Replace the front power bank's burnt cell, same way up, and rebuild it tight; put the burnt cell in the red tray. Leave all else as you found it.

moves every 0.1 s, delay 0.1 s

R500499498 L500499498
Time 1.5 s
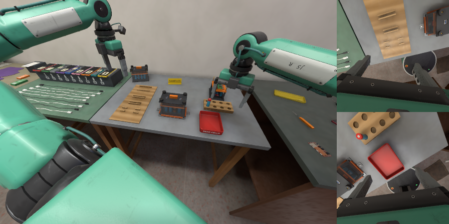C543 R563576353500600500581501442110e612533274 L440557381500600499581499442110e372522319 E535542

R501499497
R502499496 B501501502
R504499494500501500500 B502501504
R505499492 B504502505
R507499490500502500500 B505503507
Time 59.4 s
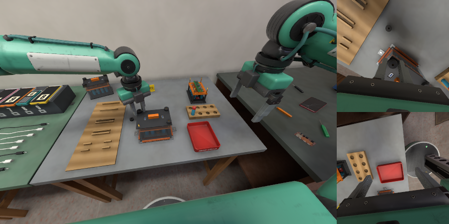C545 R561564322500600500514500401110e644537294 L467590340500600500587500550029e384519302 E492545

L499499499500559500500
L499499499500559500500e497515505
L499500499500560501500
L499500499501560500500e498513504
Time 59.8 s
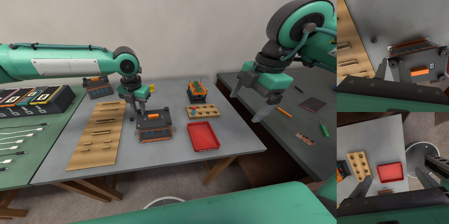C545 R561564322500600500514500401110e644537294 L467590340500600500593500463029e382525303 E492545

L500499499500560500500
L499499499500560501500
L499500499500559501500e499513504
L499499499500560500500
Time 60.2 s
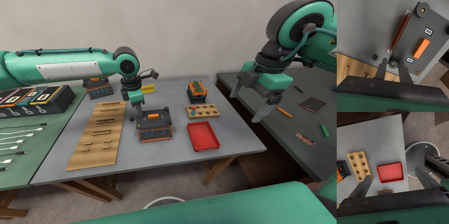C545 R561564322500600500514500401110e644537294 L467590340500600500539500408029e381531305 E492545

L500499498500559500500e499511503
L500499498500559500500
L500500499500559500500e500510503
L499500500501559500500
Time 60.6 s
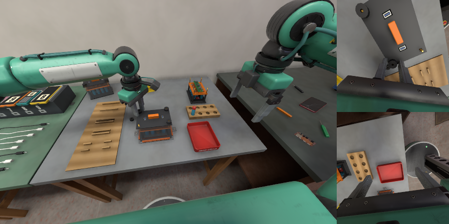C545 R561564322500600500514500401110e644537294 L467590340500600499452499412029e380536307 E492545

L499499499501560500500
L499499498500560501500e500510503
L499499498500560501500
L500499499500559500500e500509502
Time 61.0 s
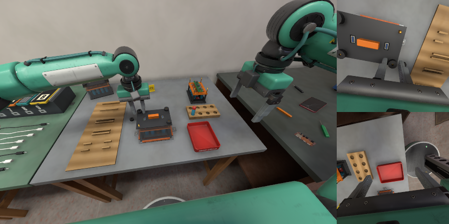C545 R561564322500600500514500401110e644537294 L467590340500600500402500483029e380541308 E492545

L499500499500560500500
L499499499500556500471e501507502
L499499499500535500500
L500499499500512500500
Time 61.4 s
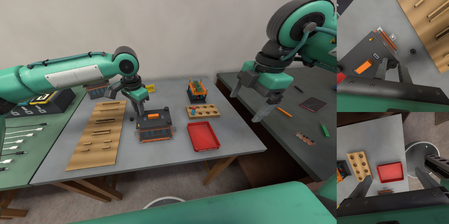C545 R561564322500600500514500401110e644537294 L467590340500600499428500569020e380544308 E492545

hold
L499500499501496500500
L499500499501475500500
L499500499500452499500
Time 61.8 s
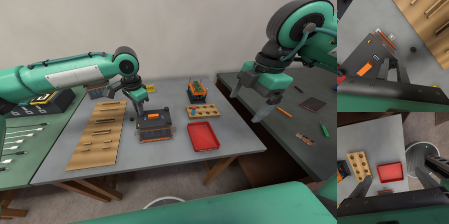C545 R561564322500600500514500401110e644537294 L467590340500600500426500567020e380544308 E492545

L499500499500443499500e500492498
L499499499500441500500
L499499499500440500500e500490498
L499500499500440500500
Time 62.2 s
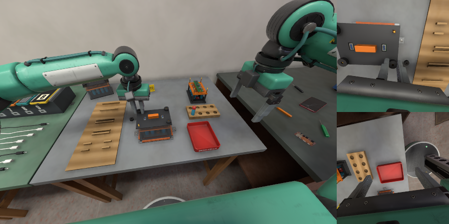C545 R561564322500600500514500401110e644537294 L467590340500600500401500488020e380541308 E492545

L499499499500440499500e501490498
L499499499500440499500
L499499499500440499500e502490498
L499499499500440500500
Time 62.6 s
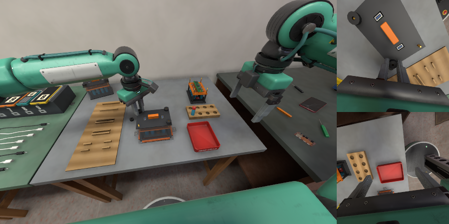C545 R561564322500600500514500401110e644537294 L467590340500600500447500415020e380537307 E492545

L499499499500440500500e500489497
L499499499500441500500
L499499499501440500500e501488497
L499499498501440500500
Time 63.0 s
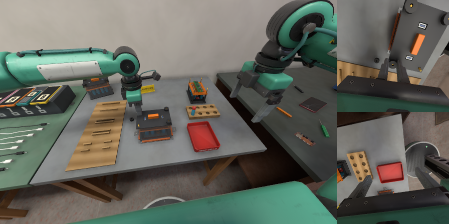C545 R561564322500600500514500401110e644537294 L467590340500600499534500406020e381532306 E492545

L499499498500441499500e502487496
L499500498500440499500
L499499498500440500500e502487496
L499499498500440500500
